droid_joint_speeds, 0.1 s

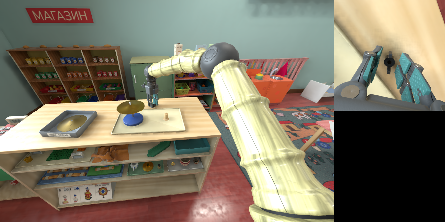R joints 119 1 38 60 -36 -69 -7, 933 34 29, 0 0 -100, 66 -75 0, 38. Torso joints 394. Base. Camera 139 -7 501, 82 -6 -57, -8 -100 0

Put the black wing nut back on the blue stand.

[-0.02, -0.01, -0.01, 0.01, 0.00, 0.03, 0.01, 0.66, 0.000, 0.000, 0.000, 0.00]
